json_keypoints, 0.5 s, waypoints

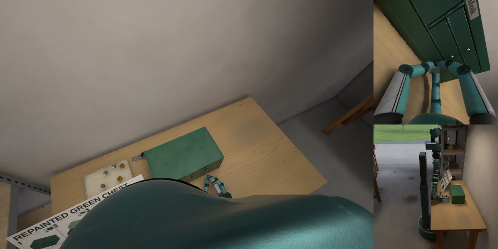R 246 -224 43, 99 0 -15, 7 -87 49, 13, tips 0 -13 151, 12 7 152, -15 9 151. Base. Head -26 57. Camera 93 -30 876, 49 -23 -84, -43 -90 0
{"arm": {"points": [127.2, -223.1, 60.9, 244.8, -209.4, 35.1, 247.0, -237.8, 51.3], "thumb": [0.0, -13.1, 151.2], "index": [11.9, 6.9, 151.7], "middle": [-14.7, 8.5, 151.4]}, "base": [0.0, 0.0, 0.000], "head": [-0.447, 1.001]}

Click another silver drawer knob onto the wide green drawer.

{"arm": {"points": [140.9, -222.8, 53.1, 259.6, -206.6, 31.5, 261.1, -242.6, 52.1], "thumb": [0.0, 12.1, 134.9], "index": [-22.1, -10.1, 124.7], "middle": [19.2, -10.5, 123.5]}, "base": [-0.1, 0.0, 0.000]}
